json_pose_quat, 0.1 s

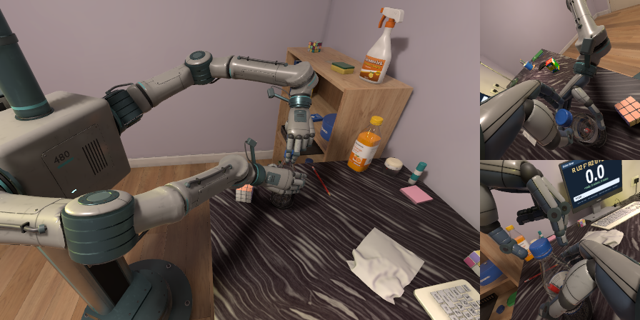R 586 309 138, 15 85 -51, 99 -17 0, 93, tips 15 -8 122, 21 102 120, 4 102 123, -12 103 120, -29 100 99. L 582 305 218, 0 0 -100, -26 97 0, 50, tips 15 -15 122, 24 -80 123, 7 -80 123, -8 -32 77, -18 -32 70. Camera 614 -291 623, -24 76 -60, 95 32 2
{"right": {"position": [0.586, 0.309, 0.138], "rotation": [0.320, -0.663, -0.560, -0.380], "gripper": 0.093, "thumb": [0.015, -0.008, 0.122], "index": [0.021, 0.102, 0.120], "middle": [0.004, 0.102, 0.123], "ring": [-0.012, 0.103, 0.120], "little": [-0.029, 0.100, 0.099]}, "left": {"position": [0.582, 0.305, 0.218], "rotation": [0.000, 0.129, -0.992, 0.000], "gripper": 0.050, "thumb": [0.015, -0.015, 0.122], "index": [0.024, -0.080, 0.123], "middle": [0.007, -0.080, 0.123], "ring": [-0.008, -0.032, 0.077], "little": [-0.018, -0.032, 0.070]}}

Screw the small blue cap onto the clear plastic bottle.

{"right": {"index": [0.021, 0.102, 0.119], "middle": [0.004, 0.103, 0.123]}, "left": {"position": [0.581, 0.306, 0.229], "gripper": 0.059, "thumb": [0.015, -0.010, 0.122], "index": [0.024, -0.085, 0.123], "middle": [0.007, -0.085, 0.123], "ring": [-0.008, -0.031, 0.077]}}
